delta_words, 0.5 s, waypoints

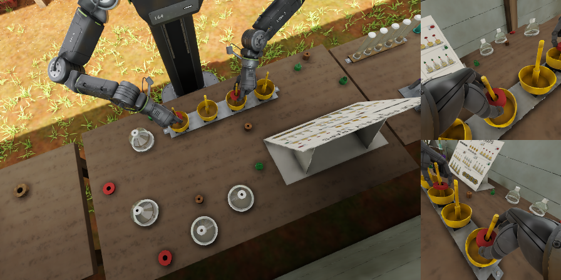R -194 754 408, 29 91 30, 72 0 -69, 27, tips 13 12 104, 13 64 105, 5 38 54, -8 36 48, -18 34 44. L 43 753 498, -37 93 -7, -19 0 98, 26, tips 13 -12 105, 13 -64 105, 5 -38 54, -8 -35 48, -18 -35 44. Base. Camera 841, -8 92 38, 100 8 0

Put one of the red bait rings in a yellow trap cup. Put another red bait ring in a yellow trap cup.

R left 1 down 34 tipaway 0 close 15t500507499i501492499m500500500r500500500l500500501 L down 34 tipaway 0 close 15t500492499i501508499m500500500r500500500l500500500 B499500500
